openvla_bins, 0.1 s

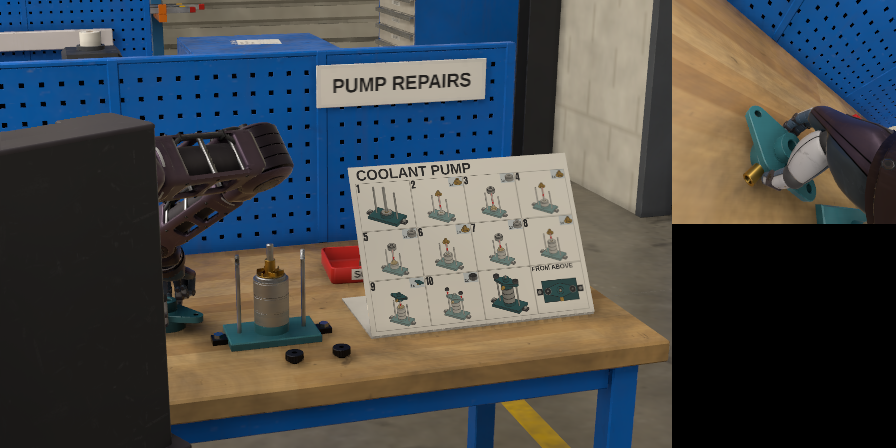R -293 156 1818, 0 96 30, 8 -30 95, 52, tips 13 7 104, 21 72 105, 5 72 105, -8 34 54, -17 33 49. Base. Camera 712, 0 -96 -30

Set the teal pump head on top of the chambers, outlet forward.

128 128 128 128 128 128 117 128 128 128 128 128 128 128 128 128 128 128 127 128 128 127 128 128 128
